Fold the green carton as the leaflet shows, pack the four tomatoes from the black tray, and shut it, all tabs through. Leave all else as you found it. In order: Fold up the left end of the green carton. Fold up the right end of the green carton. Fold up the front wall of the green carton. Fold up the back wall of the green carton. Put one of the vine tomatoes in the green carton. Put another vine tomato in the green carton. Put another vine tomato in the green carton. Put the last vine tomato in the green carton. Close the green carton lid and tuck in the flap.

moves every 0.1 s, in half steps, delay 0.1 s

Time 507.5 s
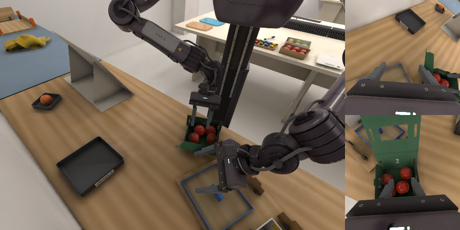C544 R531630365485585449404500528047e463546423 L520617310434572520506478597090e620544344

hold
hold
L500498500
L498500500
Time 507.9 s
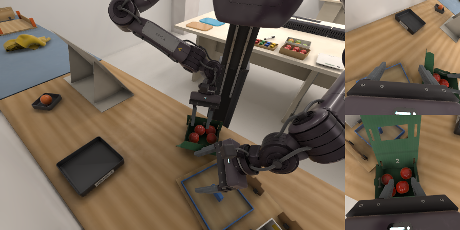C544 R531630365485585449404500528047e463546423 L520617310434572521507478597090e619544344

hold
hold
hold
hold
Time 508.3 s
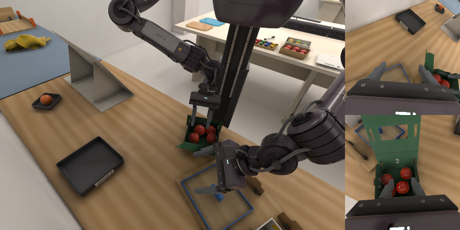C544 R531630365485585449404500528047e463546423 L520617310434572521507478597090e619544344

hold
hold
hold
hold
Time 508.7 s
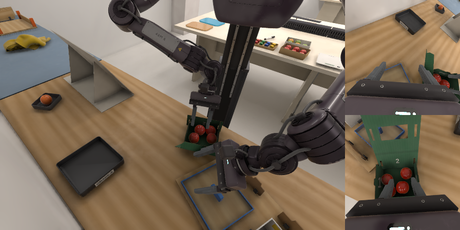C544 R531630365485585449404500528047e463546423 L520617310434572521507478597090e619544344

hold
hold
hold
R495500512
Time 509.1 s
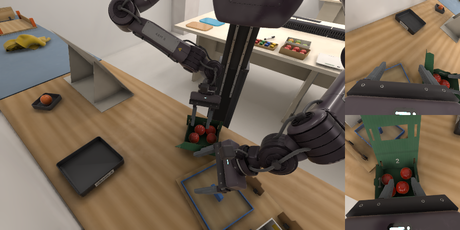C544 R531630365485585449404500528047e463546423 L520617310434572521507478597090e619544344

R490500521
R490498517
R493498507
hold
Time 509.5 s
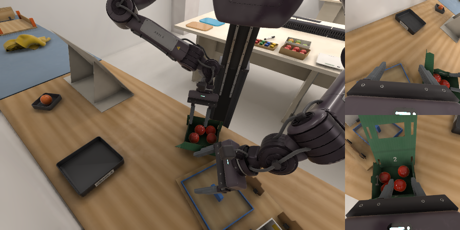C544 R529630368485585449404500528047e461543423 L520617310434572521507478597090e619544344

R498500502
hold
R502500502
R508500501
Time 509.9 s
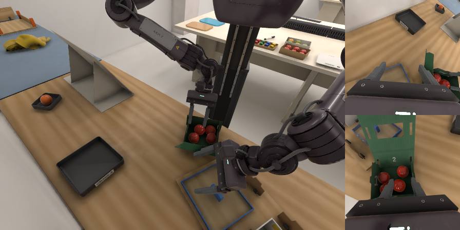C544 R529630368485585449404500528047e461543423 L520617310434572521507478597090e619544344

R514500499
hold
hold
R502500502
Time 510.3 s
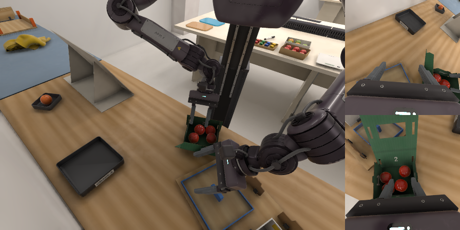C544 R530630368485585449404500528047e462544422 L520617310434572521507478597090e619544344

hold
hold
R502498502
hold
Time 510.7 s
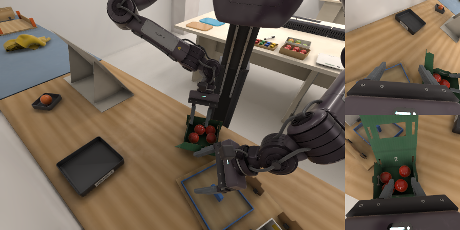C544 R530630368485585449404500528047e462544422 L520617310434572521507478597090e619544344

hold
hold
R502500502
hold
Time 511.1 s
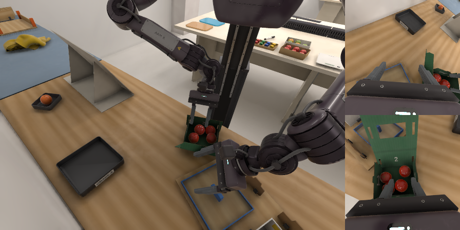C544 R530630368485585449404500528047e462544422 L520617310434572521507478597090e619544344

hold
hold
hold
hold
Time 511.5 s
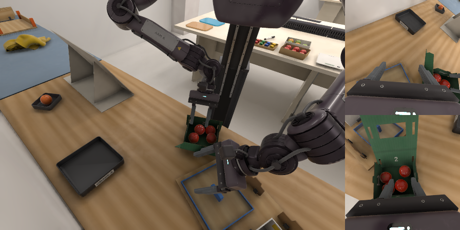C544 R530630368485585449404500528047e462544422 L520617310434572521507478597090e619544344

hold
hold
hold
hold
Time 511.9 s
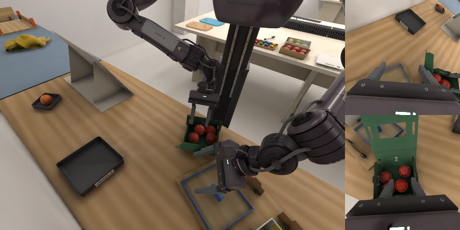C544 R530630368485585449404500528047e462544422 L520617310434572521507478597090e619544344

hold
hold
R507478507
R516458518
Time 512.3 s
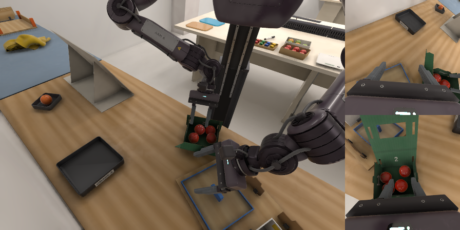C544 R531630368485585449404500528047e462545423 L520617310434572521507478597090e619544344

R530466539498502500500
R548486559
R552504562
R547520553
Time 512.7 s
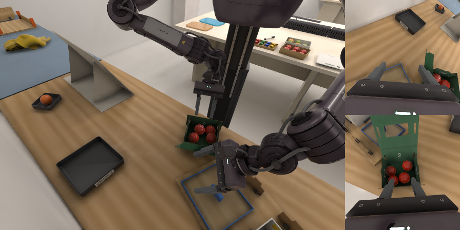C544 R539624377486585449404501528047e465544416 L520617310434572520507478597090e619544344

R527532531
R507538511
R500526504
hold
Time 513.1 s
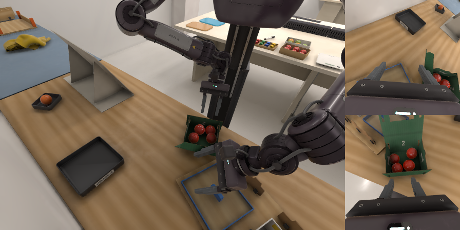C544 R543631382485584448404500528047e471545408 L520617310434572521507478597090e619544344

R500500502
hold
hold
hold
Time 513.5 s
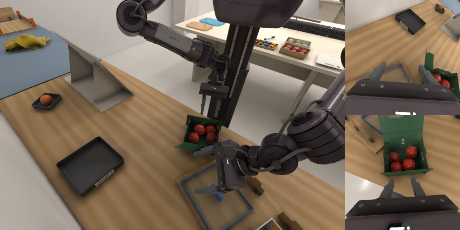C544 R543631382485585449404500528047e471546409 L520617310434572521507478597090e619544344

hold
hold
hold
hold
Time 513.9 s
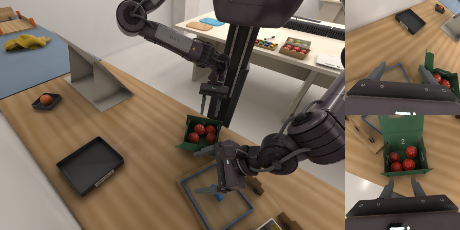C544 R543631382485585449404500528047e471546409 L520617310434572521507478597090e619544344

hold
hold
hold
hold
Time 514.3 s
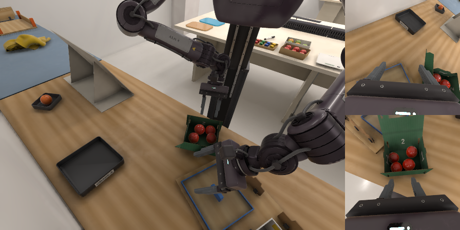C544 R543631382485585449404500528047e471546409 L520617310434572521507478597090e619544344

hold
hold
hold
hold
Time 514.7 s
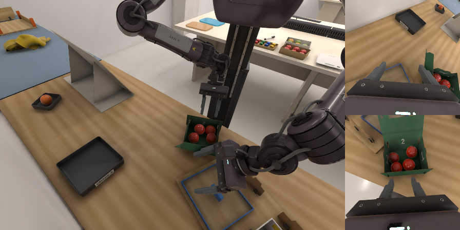C544 R543631382485585449404500528047e471546409 L520617310434572521507478597090e619544344

R497508492 L506492521
R494516481 L510486541
R496516483 L513482552
R499512490 L517478554e541522512
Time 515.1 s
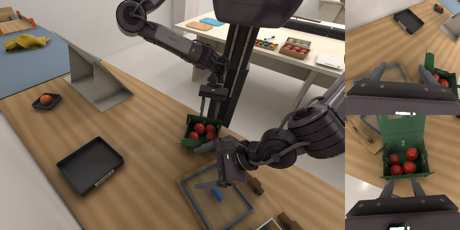C544 R542634380485585449404500528047e471546409 L521615315434572520506479597090e626547345

L518478556
R498500496 L516482558
R498500496500500500500 L516486558
R498500498 L516490556502500500500
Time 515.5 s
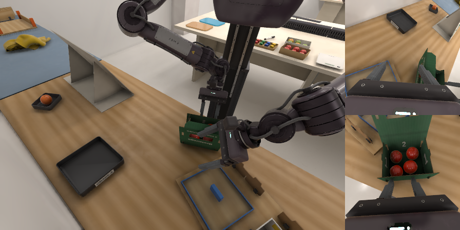C544 R542635379485585449404500528047e471546410 L524610327434572520506478597090e636551348

L515498552504500498500
L513504548506502499500
L513510548508502497500
L515516550510500497500
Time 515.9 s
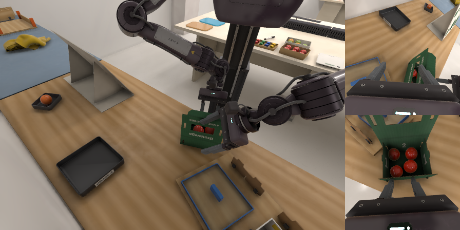C544 R542635378485585449404500528047e470546410 L527609337435572523506475597090e641552350

L515522550512500497500
L513526548513500495500
L512534541513500495500
L510538537512500497500
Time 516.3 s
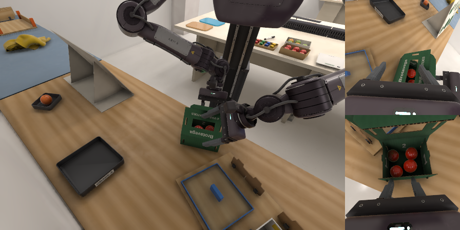C544 R542635378485585449404500528047e471546410 L530614347437572529505466594090e643555353

L509538529508500499500
L505536525506500499500
L506532519
L505522515
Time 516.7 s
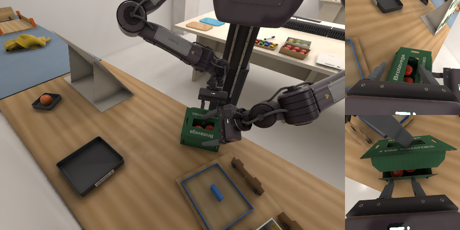C544 R542635378485585449404500528047e471546410 L532623354438570535505459591090e643558356

L505512515
L506504517
L506502519
L504500517
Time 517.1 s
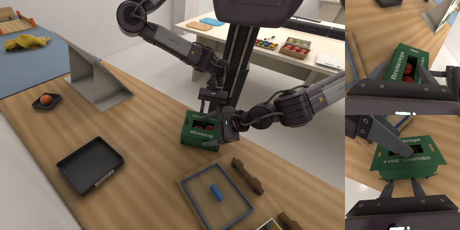C544 R542635378485585449404500528047e471546410 L533626357438570535504459591090e644560358

L505498515
L503498512
hold
hold
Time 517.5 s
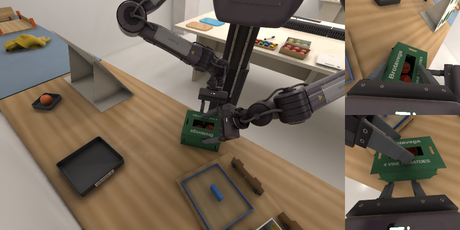C544 R542635379485585449404500528047e471546410 L534626359438570535504459591091e645560359

L502500502
L500500498
hold
hold
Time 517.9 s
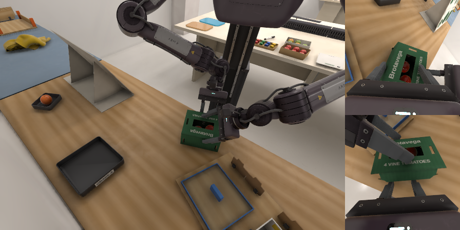C544 R542635378485585449404500528047e470546410 L534626359438570535505459591090e645560359

hold
hold
L500498500
hold
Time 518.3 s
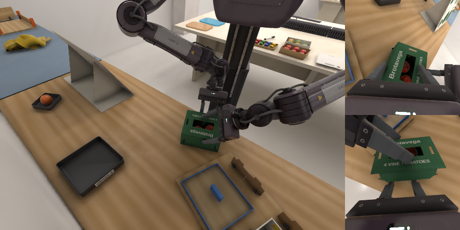C544 R542635378485585449404500528047e471546410 L534626359438570535504459591090e645560358

hold
hold
hold
hold
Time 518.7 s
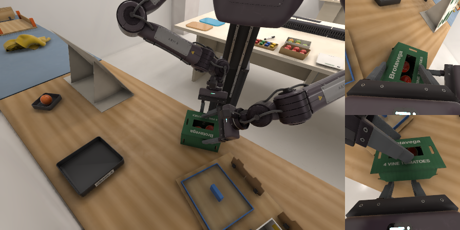C544 R542635378485585449404500528047e471546410 L533626359438570535504459591090e645560358

hold
hold
hold
hold
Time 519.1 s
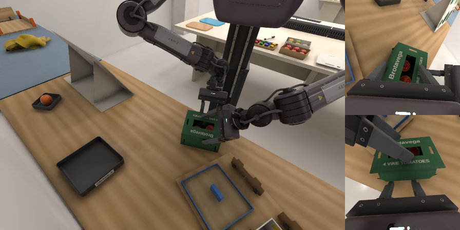C544 R542635378485585449404500528047e471546410 L533626359438570535504459591090e645560358

hold
hold
hold
hold
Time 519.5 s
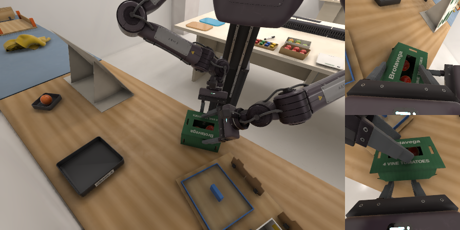C544 R542635378485585449404500528047e471546410 L533626359438570535504459591090e645560358

hold
hold
hold
hold
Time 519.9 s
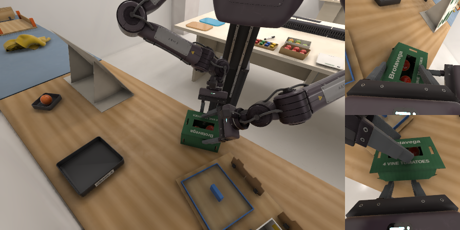C544 R542635378485585449404500528047e471546410 L533626359438570535504459591090e645560358

hold
hold
hold
hold
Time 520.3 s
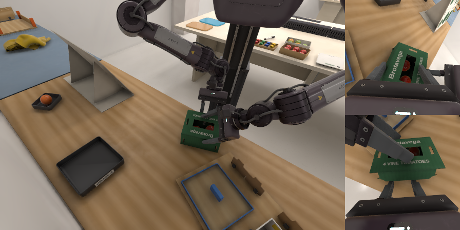C544 R542635378485585449404500528047e471546410 L533626359438570535504459591090e645560358

hold
hold
hold
hold
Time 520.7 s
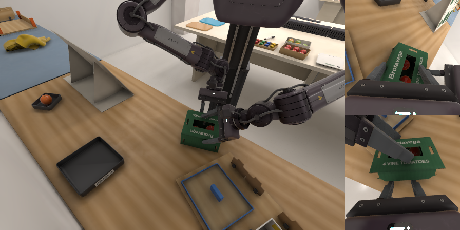C544 R542635378485585449404500528047e471546410 L533626359438570535504459591090e645560358

hold
hold
hold
hold
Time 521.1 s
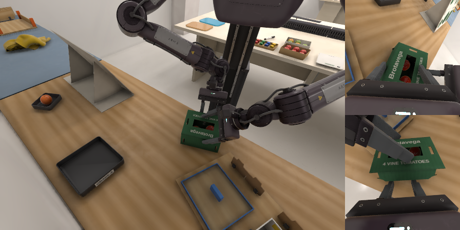C544 R542635378485585449404500528047e471546410 L533626359438570535504459591090e645560358

hold
hold
hold
hold
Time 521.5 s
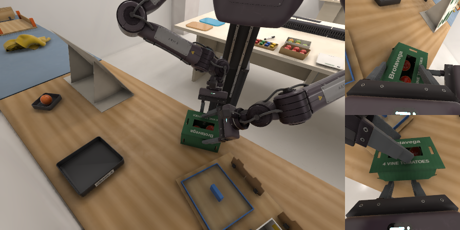C544 R542635378485585449404500528047e471546410 L533626359438570535504459591090e645560358

hold
hold
hold
hold
